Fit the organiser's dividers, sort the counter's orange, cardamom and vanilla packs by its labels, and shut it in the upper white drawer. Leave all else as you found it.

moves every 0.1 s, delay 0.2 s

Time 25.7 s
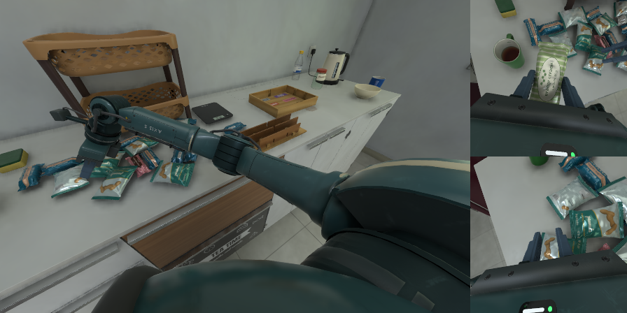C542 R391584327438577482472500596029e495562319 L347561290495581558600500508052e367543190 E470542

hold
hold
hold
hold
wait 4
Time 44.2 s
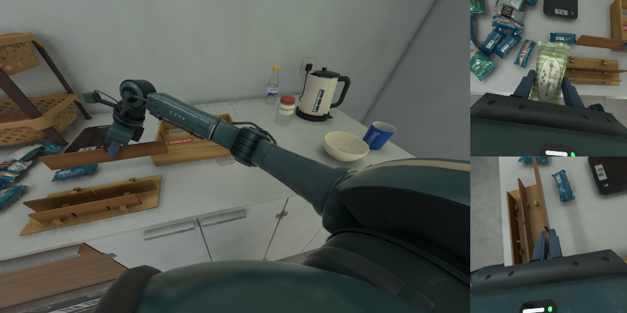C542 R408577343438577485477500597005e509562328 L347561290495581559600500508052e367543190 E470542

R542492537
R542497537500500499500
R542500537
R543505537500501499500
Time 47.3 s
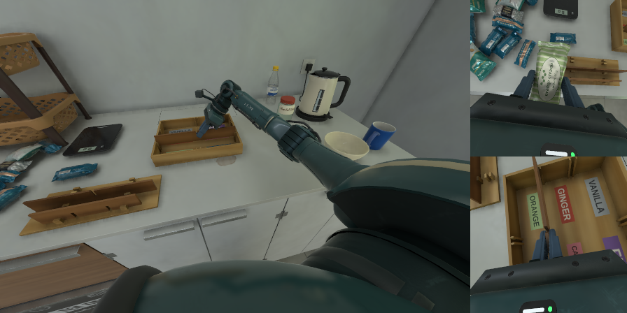C542 R459593386437577487478499598005e538566335 L347561290495581558600500508052e367543190 E470542

hold
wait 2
R501505500
R501511500
R501515500
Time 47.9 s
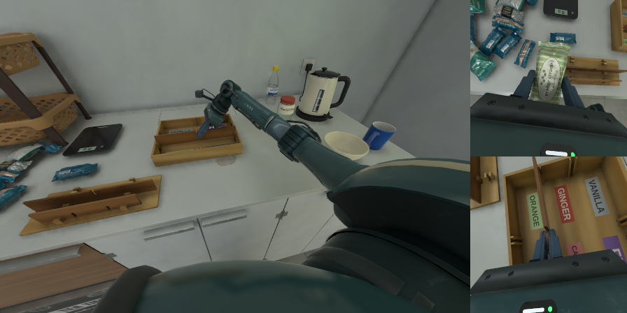C542 R459593386438577487478499598005e538566335 L347561290495581558600500508052e367543190 E470542

R502513499
R509509498
R518505496
R528502493
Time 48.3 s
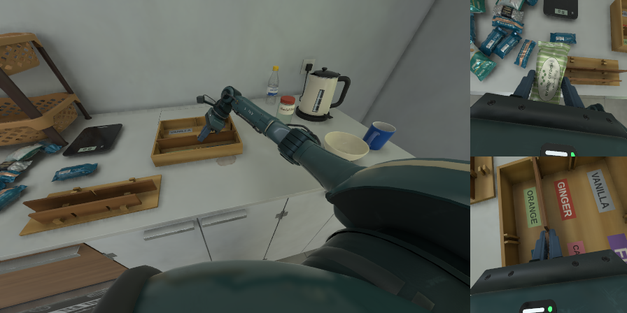C542 R460599385438577486478499597005e540569334 L347561290495581558600500508052e367543190 E470542

R534501490
R534500485
R528499478
R520499471500499500500
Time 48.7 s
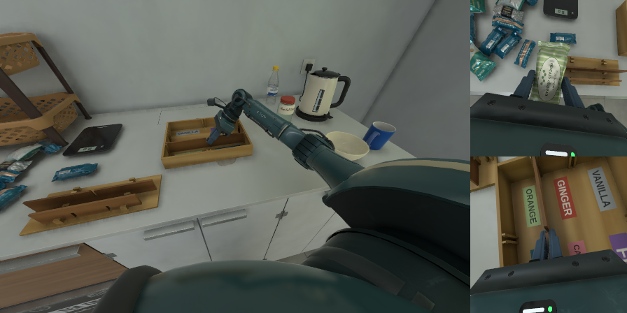C542 R471600382438577487478499597005e549572333 L347561290495581558600500508052e367543190 E470542

R515500466
R512500463e529509486
R512500461499499500500
R512500461
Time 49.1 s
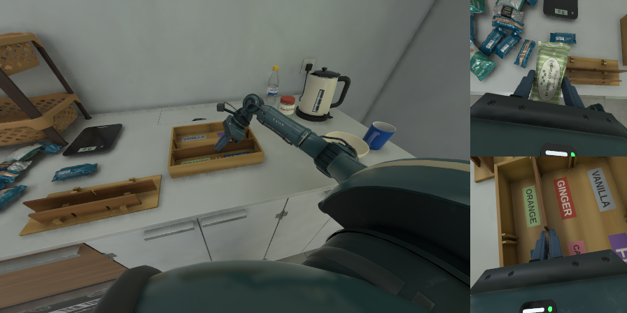C542 R479600370438577487477498597005e565575328 L347561290495581558600500508052e367543190 E470542

R511499462
R511499462
R511500463
R509500469499499500500
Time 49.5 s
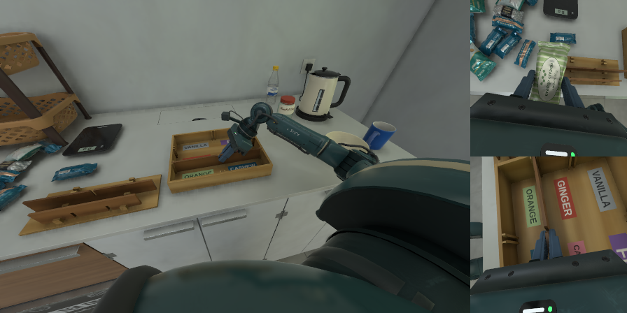C542 R484599352438577486477499597005e580576320 L347560290495581558600500508052e367543190 E470542

R507500477
R504501488
R501504495
R500504499
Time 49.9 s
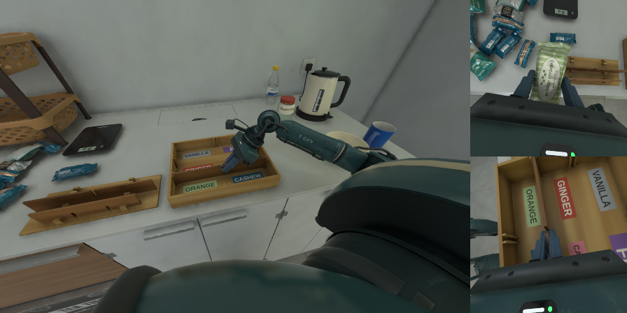C542 R487600342438577486476499597005e586575317 L347560290495581558600500508052e367543190 E470542

R500504500
hold
R501504500
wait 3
R501504500500500499517
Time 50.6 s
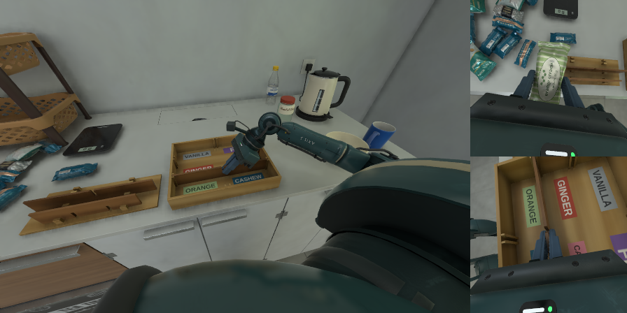C542 R487600342437576485476499597005e587575316 L347560290495581559600500508052e367543190 E470542

hold
hold
hold
hold
R500493501
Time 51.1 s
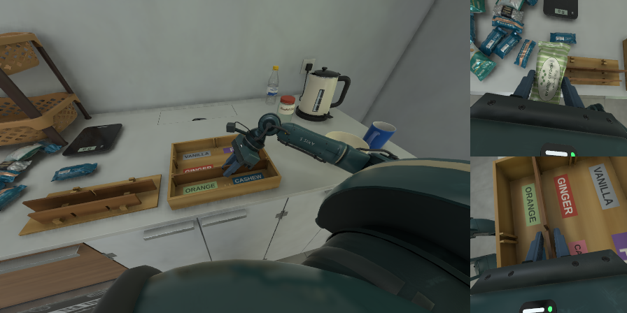C542 R487601342438577485476499597022e587575316 L347560290495581558600500508052e367543190 E470542

R500485501
R497477500
R493472498
R477478494
